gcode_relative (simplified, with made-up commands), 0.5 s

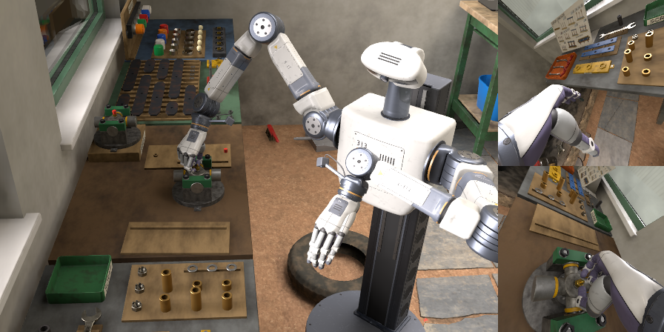R 309 -559 93, 0 -1 -100, 97 24 0, 6, tips 11 32 107, 18 62 108, 6 43 74, -10 40 66, -21 39 59. L 476 72 214, 0 0 -100, -100 0 0, 96, tips 15 12 123, 21 -106 124, 4 -106 125, -13 -107 122, -28 -104 102. Base. Camera 1386 610 1085, -64 -56 -52, -66 75 1

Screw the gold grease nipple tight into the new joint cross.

T1 G91 G1 X-0.5 Y3.9 Z0.2 A0.0 B0.0 C0.0 S4.8
T1 M100 (thumb) 0.8 0.0 -0.9
